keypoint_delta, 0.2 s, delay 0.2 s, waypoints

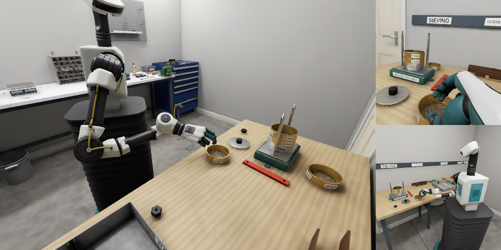R 101 410 654, 65 73 23, 68 -42 -60, 27, tips 15 26 124, 23 68 125, 7 68 125, -10 40 66, -21 39 60. Base. Camera 484, 0 45 89, 100 0 0

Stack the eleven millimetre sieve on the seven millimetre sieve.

R489506499499501501500500502t500500500i501501500r500501500l499500500 B501500501
